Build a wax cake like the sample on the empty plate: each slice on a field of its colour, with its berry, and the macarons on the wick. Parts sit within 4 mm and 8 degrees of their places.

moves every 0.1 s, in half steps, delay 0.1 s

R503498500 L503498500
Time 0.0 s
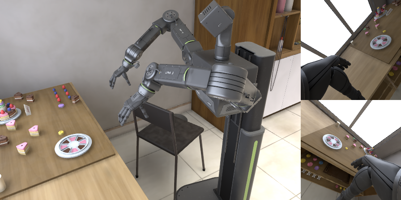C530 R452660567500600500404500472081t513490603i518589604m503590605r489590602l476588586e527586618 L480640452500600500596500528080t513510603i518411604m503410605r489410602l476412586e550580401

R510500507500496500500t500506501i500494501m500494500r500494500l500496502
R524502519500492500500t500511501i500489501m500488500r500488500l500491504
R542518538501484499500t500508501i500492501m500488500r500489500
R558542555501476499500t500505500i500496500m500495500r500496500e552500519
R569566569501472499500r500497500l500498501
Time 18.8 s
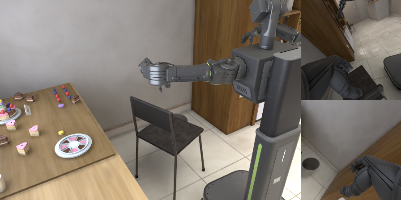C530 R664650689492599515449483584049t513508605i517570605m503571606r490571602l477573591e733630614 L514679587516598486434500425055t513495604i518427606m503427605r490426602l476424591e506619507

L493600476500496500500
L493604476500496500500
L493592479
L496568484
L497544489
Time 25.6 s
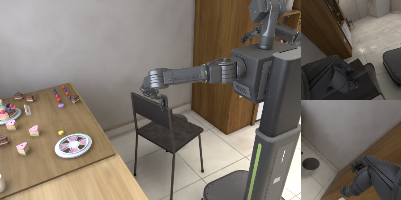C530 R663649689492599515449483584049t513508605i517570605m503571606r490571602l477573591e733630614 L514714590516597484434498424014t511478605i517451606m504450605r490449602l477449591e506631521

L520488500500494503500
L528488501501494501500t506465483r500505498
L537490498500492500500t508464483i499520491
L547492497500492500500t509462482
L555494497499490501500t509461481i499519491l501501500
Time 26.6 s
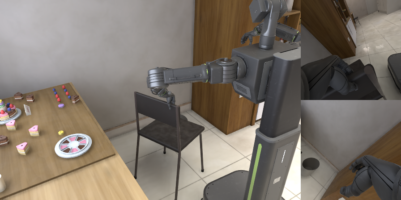C530 R663649689492599515449483584049t513508605i517570605m503571606r490571602l477573591e733630614 L529712590517598486446497416014t508482604i516456604m504454603r490452601l477451591e505627517

L593510510500484497500t511452475i500519489m500506497r500503499l500501500e502514520
L595512512500484497500t512451474i499519489l500501500e501512518
L593512513500484497500l500501500e502514526
L592512515500482497500t512451475i499518490l500501500e504516533
L592512517500482497500t512452476i499517490e505520537
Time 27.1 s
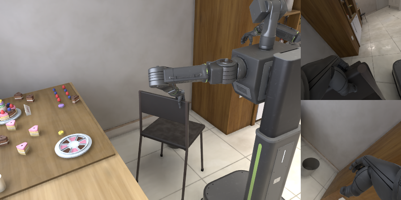C530 R664649689492599515449483584049t513508605i517570605m503571606r490571602l477573591e733630614 L545711593518598488458497409013t506483604i518458603m504456602r490455600l477452591e506628520

L593516519500484497500t512454478i499516491m500503499l500501500
L593516522501484499500t512455480i499515492r500501500
L590514524503484497500t512456481
L587512527503482497500t511457482i499515493m500502499l501501500
L584516530503482497500t510458482i499514493
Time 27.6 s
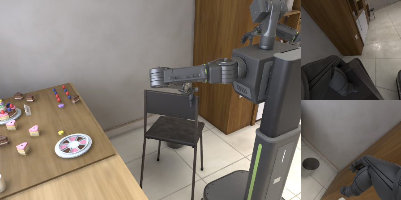C530 R664649689492599515449483584049t513508605i517570605m503571606r490571602l477573591e733630614 L560711597519598490469496405014t507484604i517457604m503456602r490455600l477453591e507632526

L584520533502482496500t509458483l501501500
L583522537502482496500
L583524540500482494500t508457483i499512494
L583530543500482494500t510454482i499512494r500501500
L496492504500502500500t511452481i499511494l502500500
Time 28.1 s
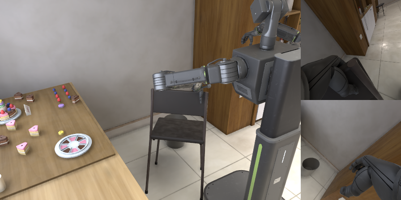C530 R664649688492598515449483584049t513508605i517570605m503571606r490571602l477573591e733630614 L577708604518598494482497402017t506489604i516462602m503458601r490455600l475455591e512643539

hold
L461498491r500501500
Lt510457483i498517490m501503499
Li498518489
L511500495502498496500t509459484i498518490r500502500
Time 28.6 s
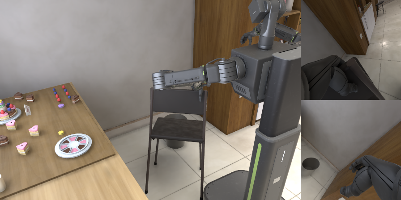C530 R663649689492599515449483584049t513508605i517570605m503571606r490571602l477573591e733630614 L573708605517598492480496402015t507484604i518457604m504456602r490456601l477455591e510641535

L507500499t509460485i498517490m500503498 B498498501
L497500503 B496496500
L490500504t509461486i499516491 B494493500
L486500505e499494496 B492492500
L481500507e497492494 B491490500
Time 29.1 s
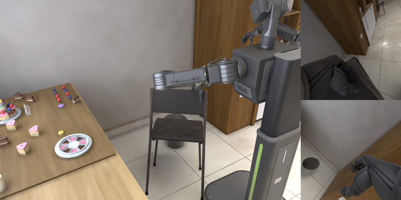C530 R666649688492599515449483584049t513508605i517570605m503571606r490571602l477573591e736630613 L574708604517598493481496402015t507484605i517457604m504456602r490457601l477455591e513640533

L477500508e497488497 B490490500
L476500507t508461485i499519490r501502499e499490499 B490489500
L477500508e500492500 B491490500
L482500504t507460484i499520489m500504498e501494501 B493492499
L487502504e501498501 B495495499
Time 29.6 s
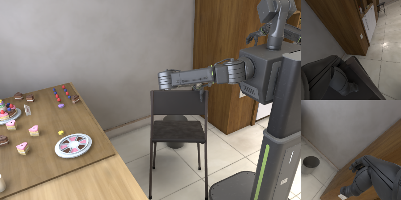C530 R673649686492599515449483584049t513508605i517570605m503571606r490571602l477573591e743630611 L575707604518598493481496402015t509484605i517456605m504456602r490458601l477455591e518637529

L493502501e501498504 B497497500
Le501502507
hold
Lt505459484i499521488r499500500
hold
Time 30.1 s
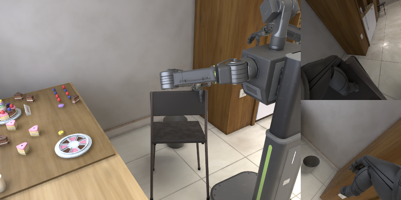C530 R674649686492599515449483584049t513508605i517570605m503571606r490571602l477573591e744630611 L574707604518598493482496402015t509484605i517456605m504456602r490458600l477455591e519636528

hold
L499486499500500500500t504460485i499520489m500503499r500501500
L494486500
L494488500
L499490499t503463486i499519490r501503499
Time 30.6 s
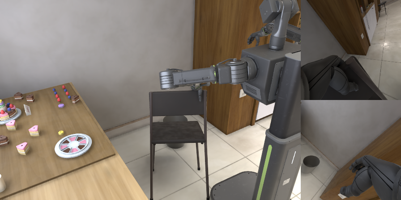C530 R674650686492599515449483584049t513508605i517570605m503571606r490571602l477573591e744630611 L572707605518598493482496402015t509482605i517454605m504455603r489457601l477455591e519636528

Lt502466487i499517491
Lt502468488i499518491m500504497r501503499
Lt501469489i498520490m500504498r500502499
Li498521489
Lt501467487i498522488m500505497r500503499
hold
L499492499t501466487 B499499500
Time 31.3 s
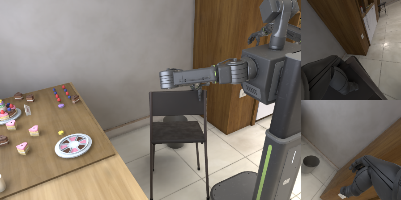C530 R675650686492599515449483584049t513508605i517570605m503571606r490571602l477573591e744630611 L572707604518598493482496402015t510481605i517453605m503454603r489457602l477455591e519636527

L493492498t501464486i499524487m501506497r501504498 B498497500
L490492498t501463484i499524486 B498495500
L484492498m501506496 B497493500
L480492500 B496491500
L476492501 B494490500
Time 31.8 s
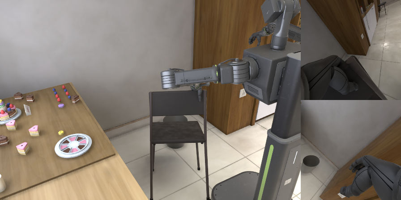C530 R678650686492599515449483584049t513508605i517570605m503571606r490571602l477573591e747630611 L572707604519598493482496402015t509482605i517453605m504455603r490457602l477455591e521635526

L473492498t500461484i499525486 B494488500
L469492499t501460482i499525485 B493487500
L468492498 B493486501
L466490502t501461483 B493486500
L465492501 B493485500
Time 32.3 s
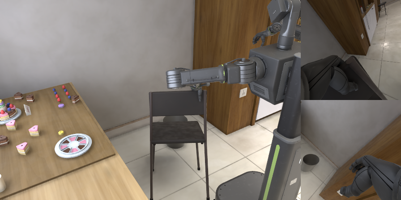C530 R684650686492599515448483584049t513508605i517570605m503571606r490571602l477573591e753630610 L572707604518598493482496402015t509482605i517453605m504454603r490457602l477455591e527633523

L465492501 B493486500
L466492499t500462484 B493486500
L466492499 B493486500
L466492499 B493487500
L472492499 B494489500
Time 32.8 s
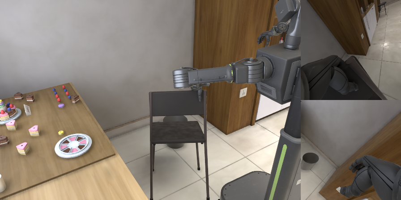C530 R692649686492599515449483584049t513508605i517570605m503571606r490571602l477573591e761630610 L572707604519598493482496402015t509482605i517454605m504455603r490457602l477455591e534632521

L475492499e500494503 B495490500
L477490500e500494503 B496491500
L483490500e501498507 B497493500
L489492500t499462484i499525485e501498507 B498496500
L493492498
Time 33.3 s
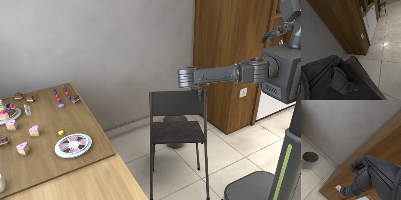C530 R698650686492599515449483584049t513508605i517570605m503571606r490571602l477573591e767630610 L572707604518598493482496402015t509482605i517454605m504454603r490457602l477455591e540631520

hold
hold
hold
hold
hold
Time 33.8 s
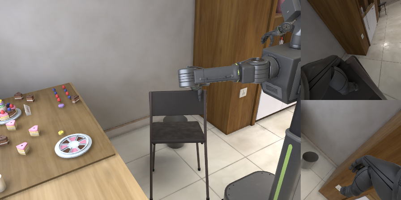C530 R698650686492599515449483584049t513508605i517570605m503571606r490571602l477573591e767630610 L572706604519598493482496402015t509482605i518454605m504454603r490457602l477455591e540631520

hold
hold
hold
hold
hold
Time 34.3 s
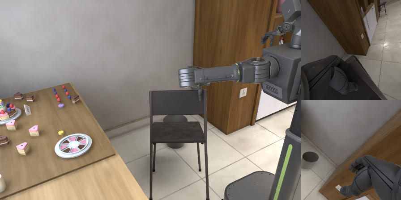C530 R698650686491599515449483584049t513508605i517570605m503571606r490571602l477573591e767630611 L572706604518598493482496402015t509482605i518454605m504455602r490457602l477455591e540630520

hold
hold
L498492477500500500500t498461483i498526485m500506497
L497498456500498500500
L497506433
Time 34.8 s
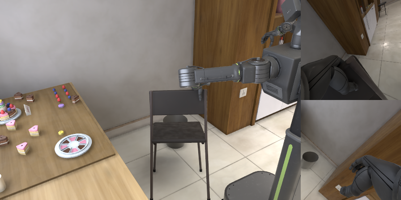C530 R698650686491599515449483584049t513508605i517570605m503571606r490571602l477573591e767630611 L572705601518598492483496402015t508482605i518454605m504454603r490456602l477455591e540630517

L497512425
L499516418500498500500t499462484
L499518415t499463485i498524485
L498520411500498500500
L496524409t499464486i498523486
